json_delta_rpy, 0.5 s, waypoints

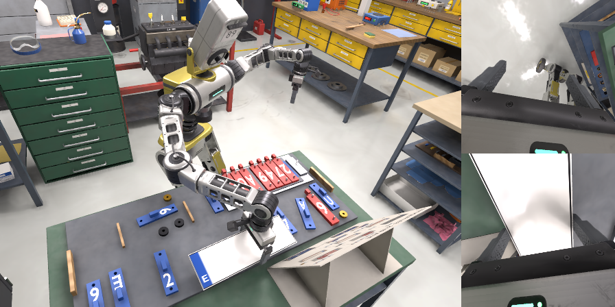R 541 -406 63, -6 3 -100, -88 47 7, 109. L 319 398 184, 0 0 -100, 24 -97 0, 110. Base. Camera 716 -914 860, -38 68 -63, 84 54 7

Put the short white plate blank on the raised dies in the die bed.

{"right": {"position": {"x": -42.3, "y": 88.3, "z": 50.9}, "rotation": {"roll": -0.8, "pitch": -1.2, "yaw": 45.6}, "grip": 0.92}, "left": {"position": {"x": -0.2, "y": 0.2, "z": 0.0}}}
